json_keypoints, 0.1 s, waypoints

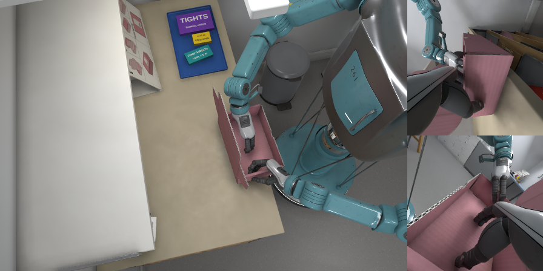R 429 -26 17, 0 2 -100, -3 100 2, 82, tips 16 -2 124, 21 95 125, 5 95 124. L 442 131 50, 71 -8 -70, -5 98 -17, 5, tips 15 -38 123, 22 -57 124, 4 -59 123. Base. Camera 641 353 1135, -5 -35 -94, -98 21 -2
{"right": {"points": [429.3, -27.9, 137.1, 431.2, -76.7, 16.2, 427.7, 25.2, 18.0], "thumb": [15.9, -2.1, 124.5], "index": [21.0, 95.3, 125.4], "middle": [4.5, 94.5, 124.5]}, "left": {"points": [356.7, 140.7, 134.1, 441.4, 143.0, 48.3, 442.7, 118.2, 52.5], "thumb": [14.8, -37.7, 122.8], "index": [21.8, -56.9, 123.8], "middle": [3.8, -58.9, 122.9]}, "base": [0.0, 0.0, 0.000]}

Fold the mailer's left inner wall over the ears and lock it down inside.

{"right": {"points": [428.9, -31.2, 126.4, 430.3, -80.2, 5.5, 426.7, 22.1, 7.4], "thumb": [14.8, -2.0, 124.5], "index": [20.9, 94.6, 125.3], "middle": [3.9, 94.8, 125.3]}, "left": {"points": [356.5, 139.8, 136.1, 441.6, 140.5, 50.8, 442.5, 120.7, 54.0], "thumb": [16.8, -62.5, 112.8], "index": [20.6, -42.1, 117.8], "middle": [4.7, -47.0, 117.9]}, "base": [-0.1, 0.0, 0.001]}
